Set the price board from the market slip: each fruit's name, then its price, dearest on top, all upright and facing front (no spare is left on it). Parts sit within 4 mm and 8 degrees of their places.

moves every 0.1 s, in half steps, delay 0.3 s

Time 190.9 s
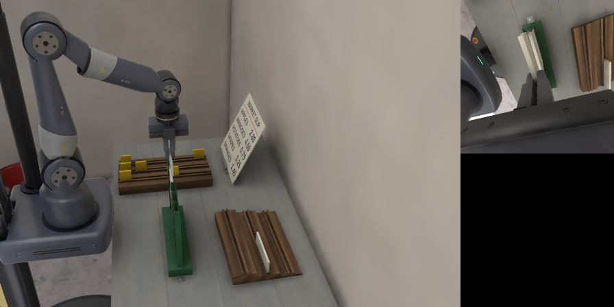C533 R456713561500600500598499518005e389611533

R500500500
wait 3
R501510498499500502500
R499520497500500504500
R498524499
R498524499
R501532498
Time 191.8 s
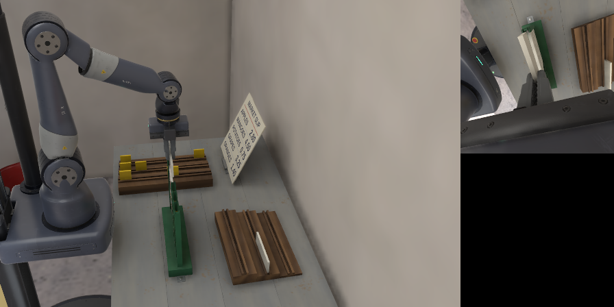C533 R456715561499600500598501518005e391611534

R501538498
R498534499
R498526499500500500517
hold
R499504497
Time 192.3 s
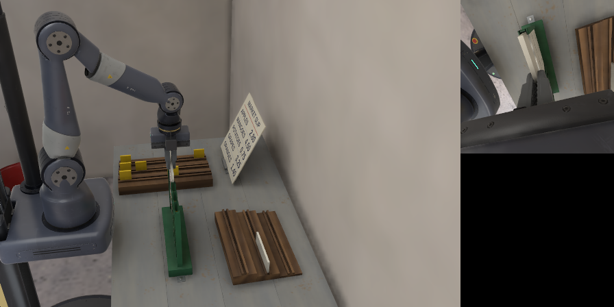C533 R456724561498600500598502518005e397611536

hold
hold
hold
R500488500
R499474502
R496454507500496500500
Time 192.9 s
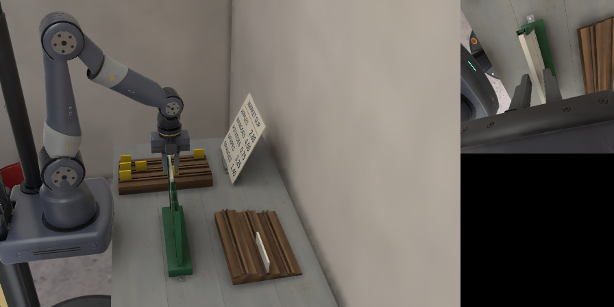C533 R456726561498600500598502518022e398612537

R489444519500488500500
R475458546500470500500
R462480571500454500500
R453502589501442498500
R450520594503440499500
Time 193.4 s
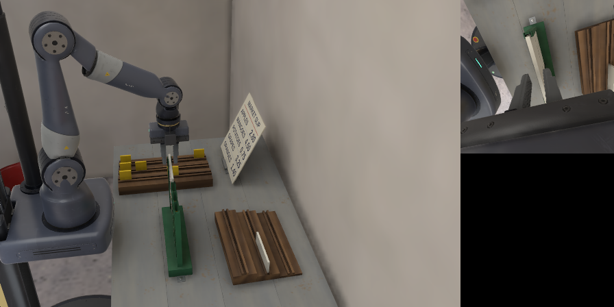C533 R454716564499600500597501524022e391611534

R449546596502440501500
R453568593502442501500
R454578587502444501500
R454582587503444499500
R455582585503444499500
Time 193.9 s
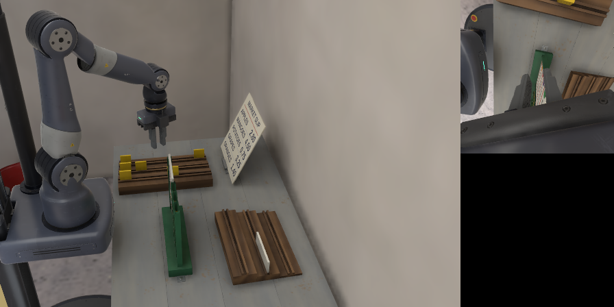C533 R442721588500600499571501570022e396612543

R455582585502444501500
R454582584502444501500
R454582584503446499500
R456580584503446499500
R461572577502450501500
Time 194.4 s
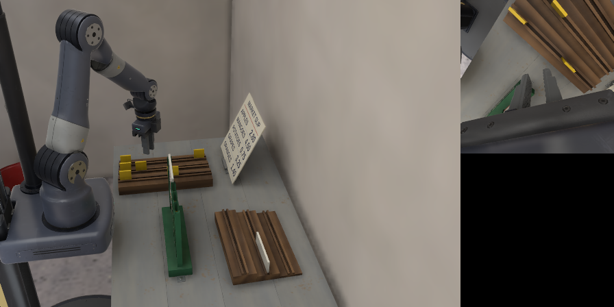C533 R429745614500600499521501598022e404621568

R471552555502464501500
R482530529502480501500
R494512510
hold
R501500498501500498500
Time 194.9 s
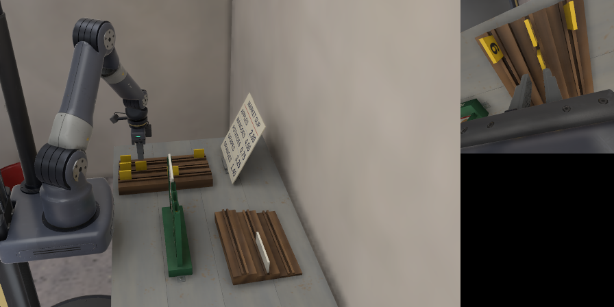C533 R419761632500600500483500599022e404632588

hold
hold
R499514497
R499530497
R499540497
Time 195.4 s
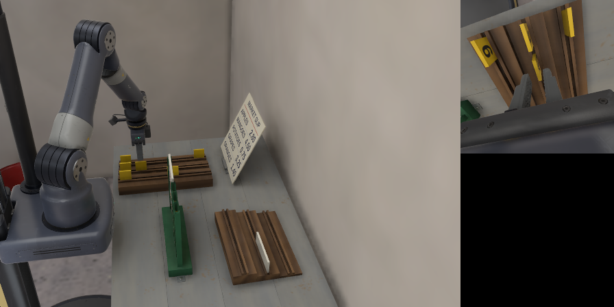C533 R419762632501600500482500598022e404633588

R500536500
R500528500
R501518498
hold
R499500497
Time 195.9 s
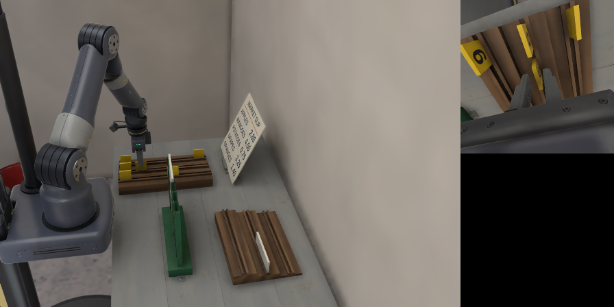C533 R419770632501600500482500598022e406638594

R499498497500500500478
hold
hold
hold
hold
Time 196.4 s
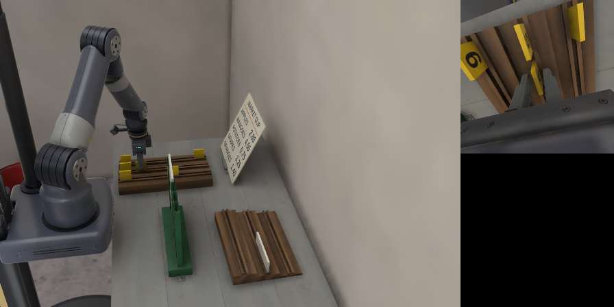C533 R419772632501600500482500598010e406639594

hold
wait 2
R498490499
R498474499
R500446496
R505418489500496500500
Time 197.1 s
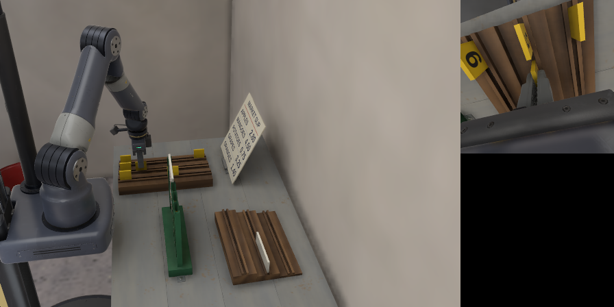C533 R419772632501600500482500598005e406639594

R514404469500486500500
R524402445500474500500
R533406426500466500500
R537408415499460502500
R538412411497458501500
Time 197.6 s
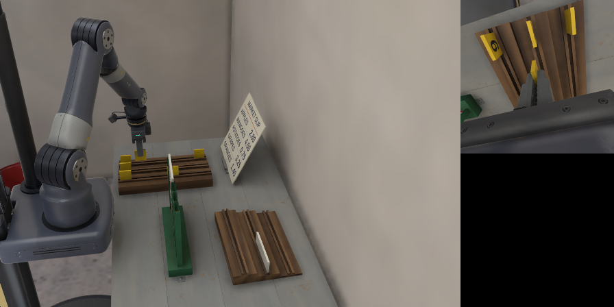C533 R422750626501600501472499596005e403625577

R537414412498458499500
R537412412498458499500
R540412407498456499500
R543420407498456499500
R543428402498454499500
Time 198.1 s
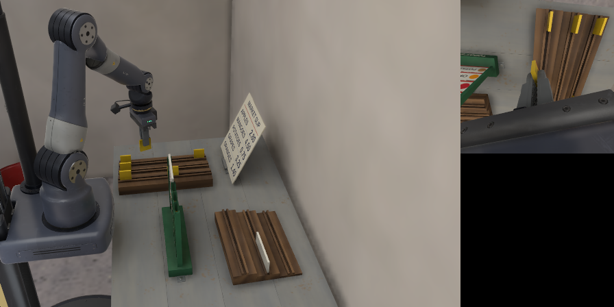C533 R431728605501600501441500581005e396613548

R545452399497452501500
R547478395497450501500
R548492394498448499500
R548498394498448499500
R547500395498450499500
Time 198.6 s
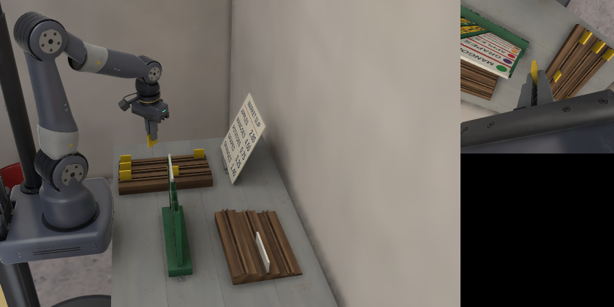C533 R442711579500600501413500548005e385611531

R548502394498450499500
R545502399498452499500
R544504408498456499500
R531510433498468499500
R518516462498482499500
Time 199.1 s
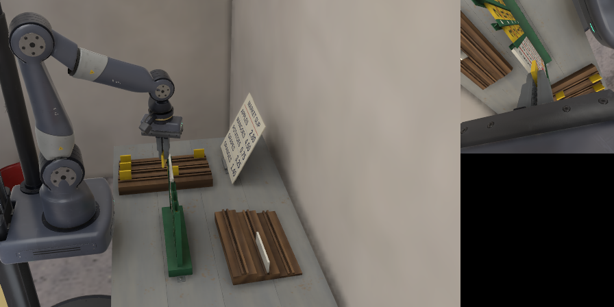C533 R454711551500600501400500503005e384611531

R508512484498492499500
R503506495
hold
R501500498
R501500498
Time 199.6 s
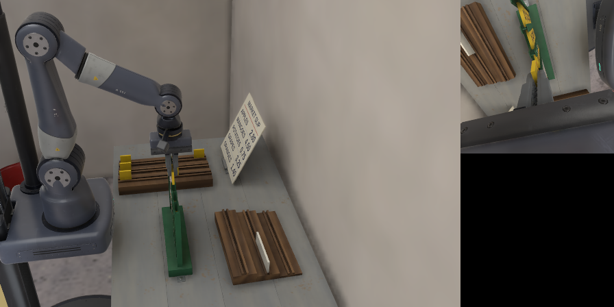C533 R460713538501600500402501483005e388611532

R500510500
R500520500
R500524500
R500524500
R500532500
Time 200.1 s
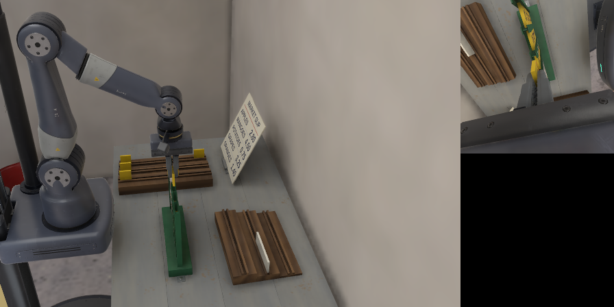C533 R460716539500600500402501483005e390611532

R498536499
R498534499
R501526498500500500517
R501514498
hold
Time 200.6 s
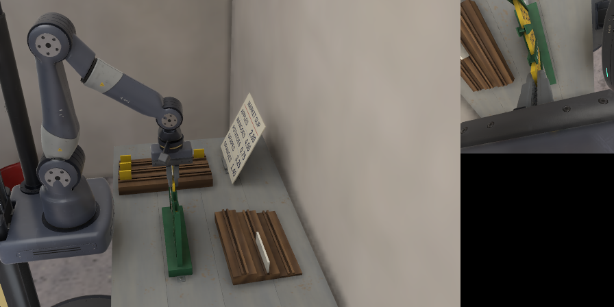C533 R460725539500600500402500483005e395611532

hold
hold
hold
R500488500
R499474502
R493456508500504500500
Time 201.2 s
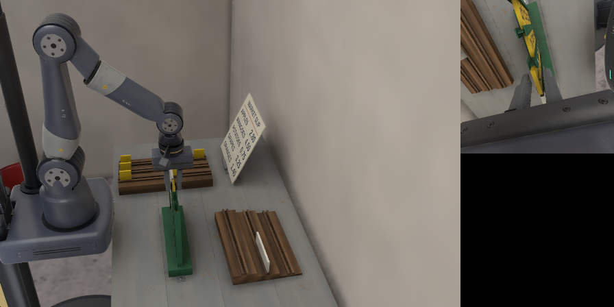C533 R460726539500600500402500483022e397611533

R487446518500510500500
R473458544500522500500
R457476572500536500500
R445492586500544500500
R444498592502546501500
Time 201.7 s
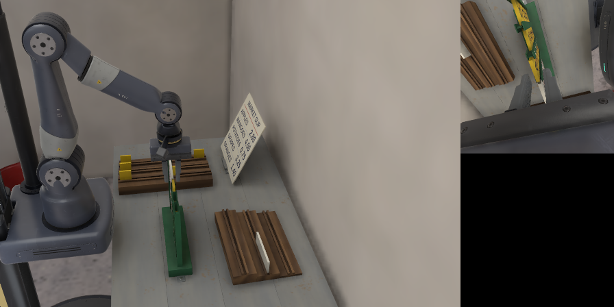C533 R457715544501600500400501491022e387611532

R443502594502546501500
R441502598502548501500
R439510596502550501500
R440522595502548501500
R444546592502546501500
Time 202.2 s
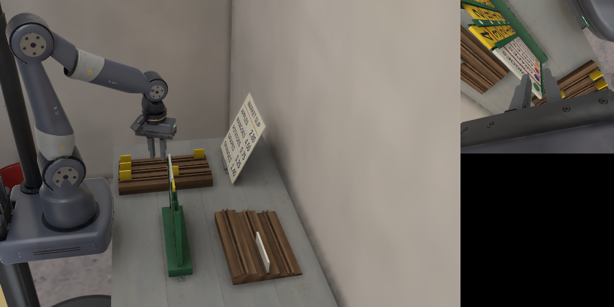C533 R444714566501600500404501529022e382611530

R447566592502546501500
R448578586502544501500
R447582587503544499500
R448584586503542499500
R449582584502542501500
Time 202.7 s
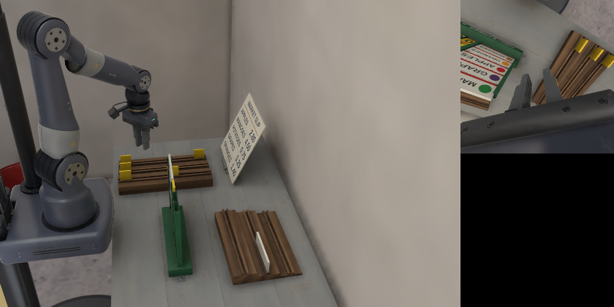C533 R427727594501600499428501570022e392611543

R448584583502544501500
R448584586503542502500
R451580580504540500500
R453576577503538499500
R465554554502528501500
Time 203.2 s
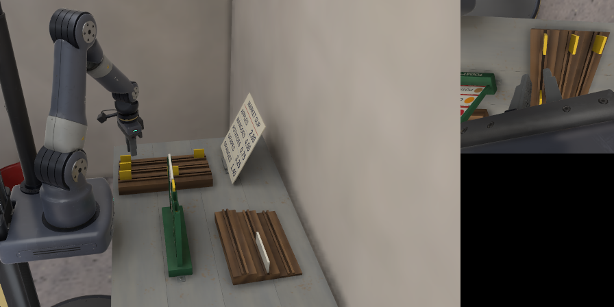C533 R413749617501600500461501592022e398621572

R480532530502516501500
R493514512502508501500
hold
hold
hold
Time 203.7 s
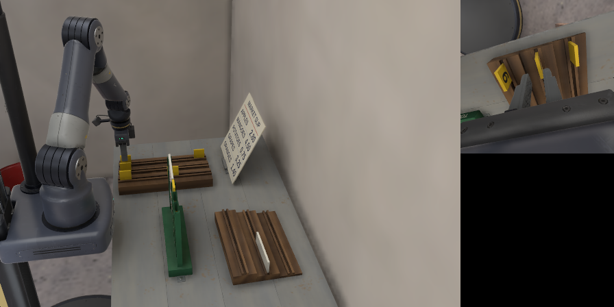C533 R405762630501600500482500598022e396631588

R501514498
R501530498
R499538497
R499538497
R499528497
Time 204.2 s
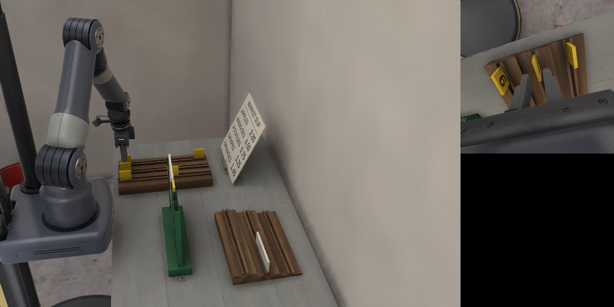C533 R406765630500600500482500598022e397633590

R501516498
R501506498
hold
hold
R500500500500500500478
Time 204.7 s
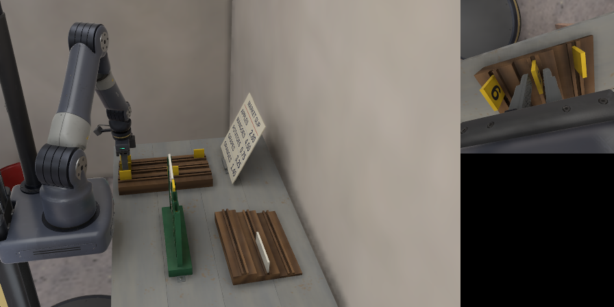C533 R406772630500600500482500598022e398637594

hold
hold
R499498497
hold
hold
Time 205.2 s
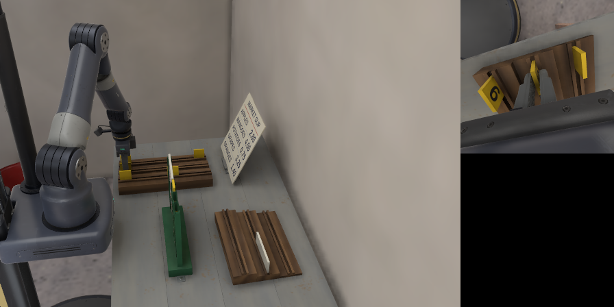C533 R406772630500600500482500598005e398637595

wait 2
R501488498
R501474498
R500444496500498500500
R505418489500496500500
R517402468500488500500
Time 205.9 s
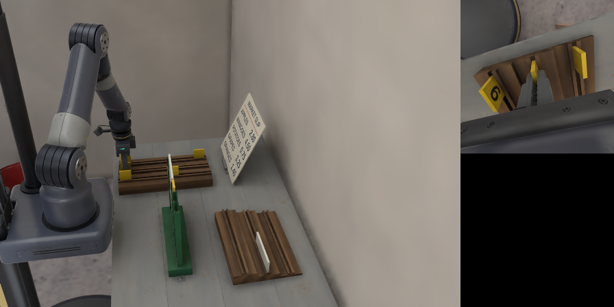C533 R406769630500600500482500598005e397635593

R530398446500476500500
R540404426500468500500
R545410418498464499500
R548410412498462499500
R548412412498462499500
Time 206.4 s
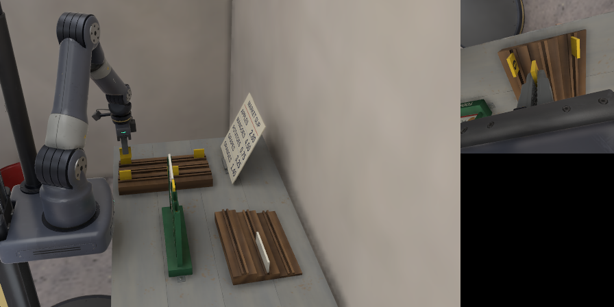C533 R411745619500600501467499594005e396619569

R547412414498464499500
R547414414498462499500
R552420410498460499500
R555430405498458499500
R556456400498456499500
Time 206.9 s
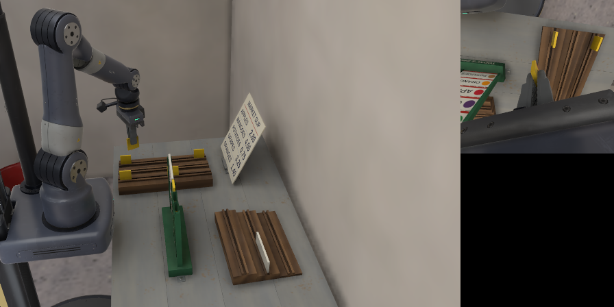C533 R423723598500600501439499579005e389611538

R558480397498456499500
R558496397498456499500
R560500396497454498500
R559500398497454498500
R559500398498454499500
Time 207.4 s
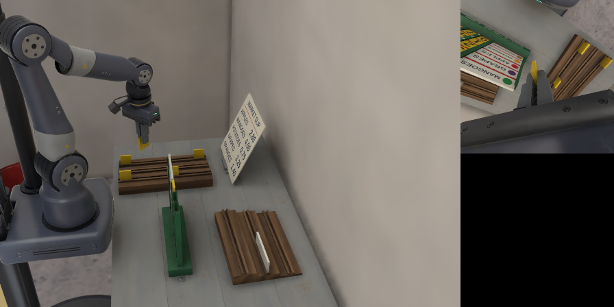C533 R438710569500600502411499545005e378611526

R560502396498456499500
R560502396498456499500
R557502399498456499500
R550502409497460498500
R538510434497470498500
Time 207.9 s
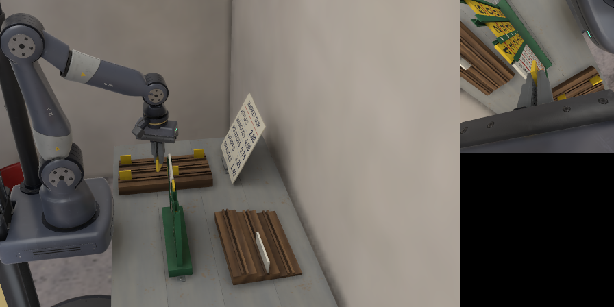C533 R452710545500600501400500509005e381611531

R523518462498484499500
R512514484
R504504493500498500500
R501500498
hold
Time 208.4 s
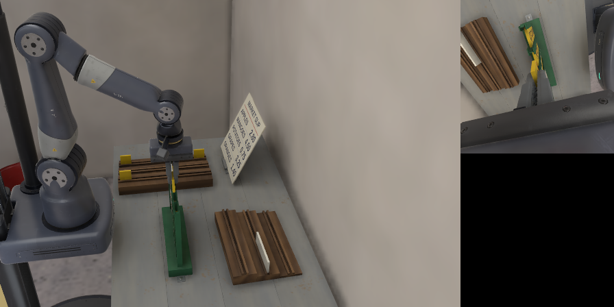C533 R462713528500600501401501483005e390611531

hold
hold
R500510500
R500520500
R498524499
R498526499
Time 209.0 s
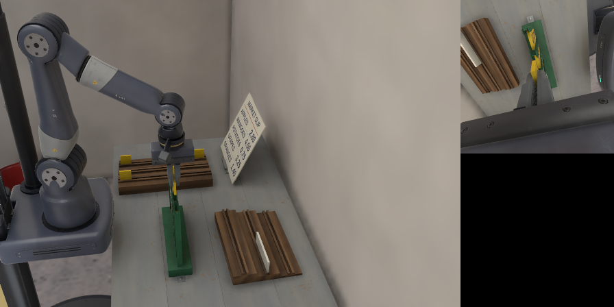C533 R462713527501600501402501482005e390611531

R498532499
R501536498
R501534498
R500526500498500499517
R498514499
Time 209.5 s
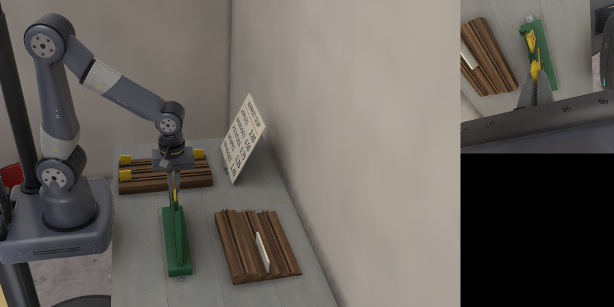C533 R462721527500600501402501482005e396611531

R498504499500500500500
hold
hold
R500498500
hold
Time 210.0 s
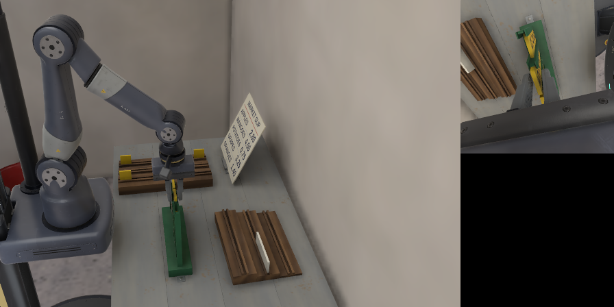C533 R462726527501600500402501482022e399612531

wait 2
R500488500
R499474502
R501454510500504500500
R502444524500508500500
R504458556500518500500
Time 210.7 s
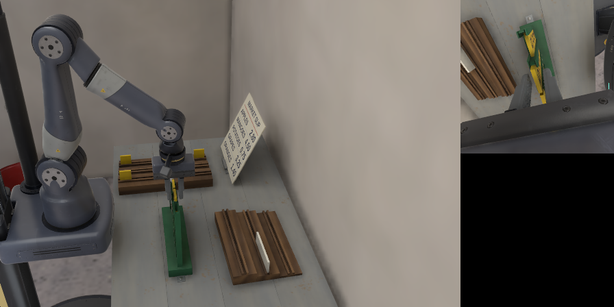C533 R462723528501600500402501482022e396611531

R507478586500530500500
R508494603500536500500
R506500609502538501500
R506500614502538501500
R507500612502538501500
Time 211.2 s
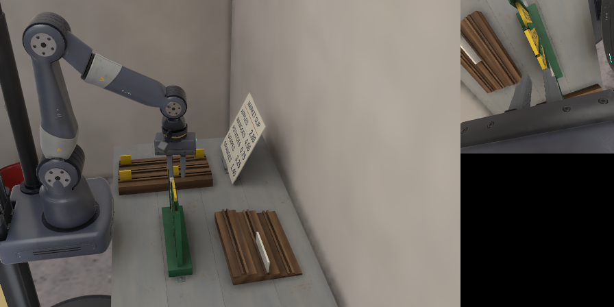C533 R464714548501600499400501507022e393611533

R507500612503540499500
R508502615503540499500
R508502615503540499500
R509504613500540500500
R507518612500538500500
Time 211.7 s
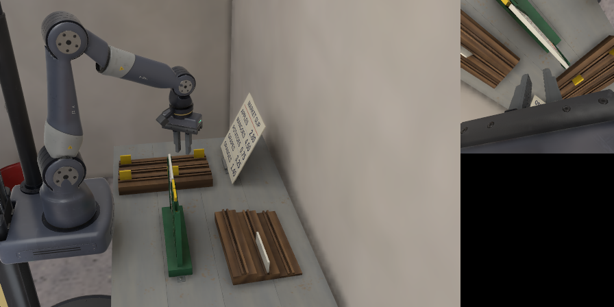C533 R466714579501600500409501542022e402612541

R509538613503538499500
R507558607503538499500
R507572600503536499500
R506582597503534499500
R506584597502534501500
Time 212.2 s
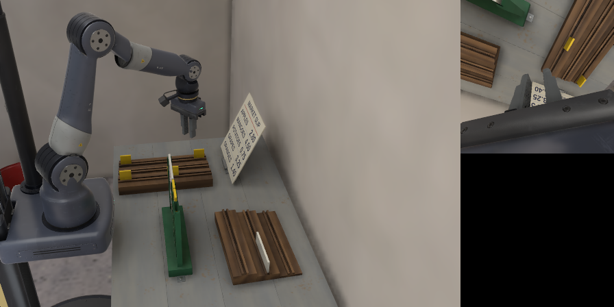C533 R468721606501600499428501569022e414619558

R506584597502534501500
R508582596501534498500
R508584598501534498500
R508582596503534499500
R507580593503532499500
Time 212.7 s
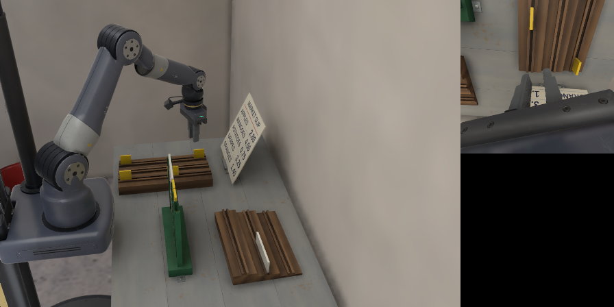C533 R470746636500600499456501590022e425636581

R507578589503530499500
R506556564503522499500
R503532537503514499500
R502512513
hold
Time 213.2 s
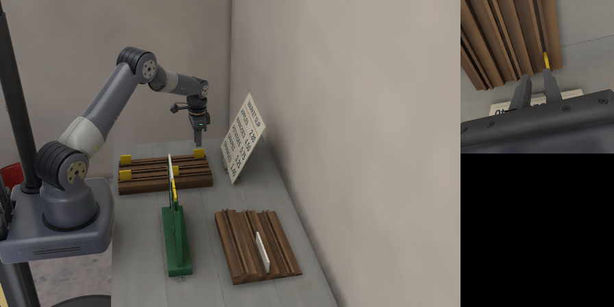C533 R471763657500600500479500598022e430660599

R499498497500500500500
hold
hold
hold
hold
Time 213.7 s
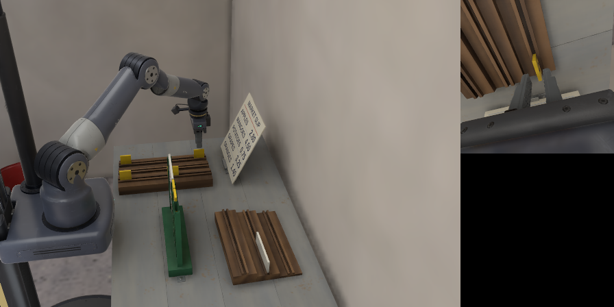C533 R471765659500600500482500598022e431662600

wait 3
R499512497
R499528497
R499538497
R499536497
R499528497
R498516499
R498506499
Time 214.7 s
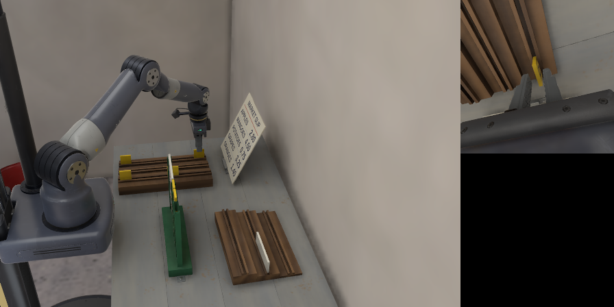C533 R471772659500600500482500598022e432666601

hold
hold
R499498497500500500478
hold
hold
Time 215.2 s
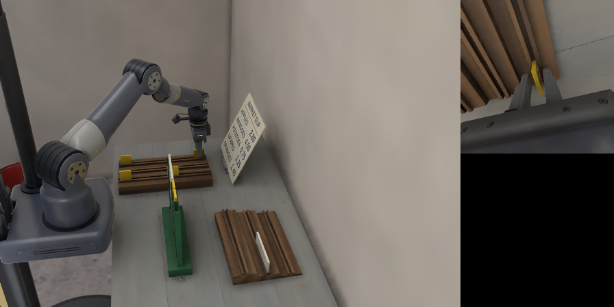C533 R471775659500600500482500598022e432668602

hold
hold
hold
hold
hold
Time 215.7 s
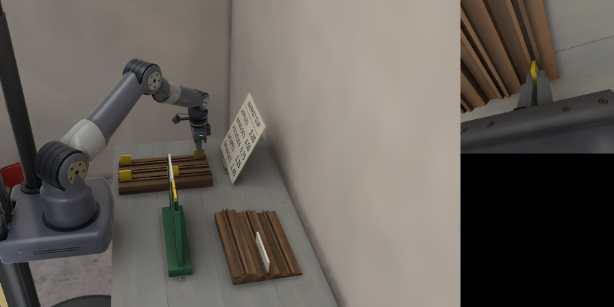C533 R471775659500600500482500598005e432668602

R498488499
R499472497
R499440495
R498412487501496498500
R497400463500488500500
R497400435500480500500
R495402415500474500500
R494406405499472502500
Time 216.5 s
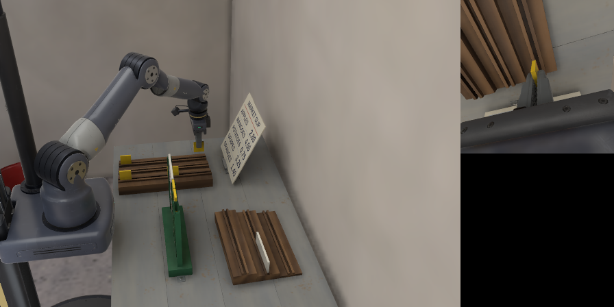C533 R471761657501600501480500598005e429655596

R495408401497470501500
R494408398498468499500
R493408400500468500500
R495410401499470502500
R495412396497468501500
